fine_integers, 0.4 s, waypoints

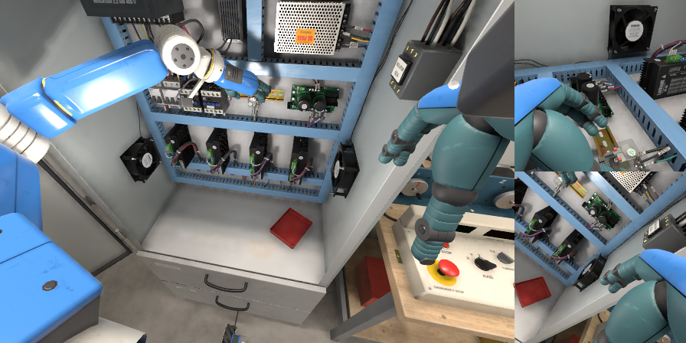R 292 -92 1336, 0 0 -100, 100 0 0, 96, tips 15 -12 123, 21 106 124, 4 106 125. L 660 171 1243, 74 3 -67, -5 100 -1, 52, tips 15 -13 125, 21 -80 125, 4 -80 125. Base. Camera 133 20 1492, 69 17 -70, 24 -97 0
29215,-9189,133630,-22197,-22191,21,9600,1500,-1203,12307,2122,10563,12425,403,10632,12533,66008,17105,124339,-584,23058,180,5197,1537,-1336,12463,2100,-8019,12545,416,-8046,12543,0,0,0

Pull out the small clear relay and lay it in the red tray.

29230,-9192,133625,-22192,-22186,37,9600,1500,-1198,12309,2123,10560,12426,403,10630,12534,69319,17106,121662,-533,23006,293,3463,1547,-2234,12468,2097,-7117,12548,420,-7133,12542,-11,-18,0
